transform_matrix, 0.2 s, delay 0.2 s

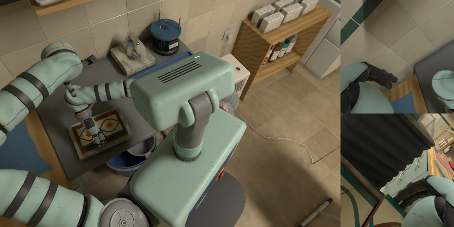R 403 18 49, -11 2 -99, -92 38 10, 51, tips 13 7 105, 18 71 106, 3 71 105. L 439 44 399, 0 0 -100, -100 0 0, 81, tips 13 10 103, 18 -89 104, 3 -90 105. Base. Camera -90 246 1016, 29 -45 -84, -80 -60 5
right matrix: -0.383 -0.918 -0.106 0.403 -0.923 0.384 0.016 0.018 0.026 0.104 -0.994 0.049; gripper: 0.051; thumb: 0.013 0.007 0.105; index: 0.018 0.071 0.106; middle: 0.003 0.071 0.105
left matrix: 0.001 -1.000 -0.001 0.439 -1.000 -0.001 -0.001 0.044 0.001 0.001 -1.000 0.399; gripper: 0.081; thumb: 0.013 0.010 0.103; index: 0.018 -0.089 0.104; middle: 0.003 -0.090 0.105
base: 0.000 0.000 0.000

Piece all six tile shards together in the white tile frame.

right matrix: -0.383 -0.917 -0.107 0.403 -0.923 0.384 0.016 0.018 0.026 0.105 -0.994 0.044; gripper: 0.036; thumb: 0.014 0.014 0.105; index: 0.017 0.066 0.106; middle: 0.003 0.068 0.105
left matrix: 0.001 -1.000 -0.001 0.438 -1.000 -0.001 -0.001 0.044 0.001 0.001 -1.000 0.399
